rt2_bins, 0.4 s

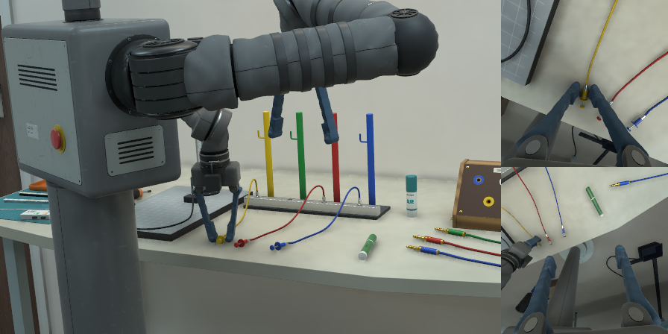R 399 -115 257, 0 0 -100, 20 -98 0, 124. L 351 123 15, 6 6 -100, 70 -71 0, 20. Camera -605 -1347 559, 57 79 -22, 81 -59 -6

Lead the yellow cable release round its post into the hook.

0 128 128 128 128 128 128 0 128 128 128 128 129 128 235
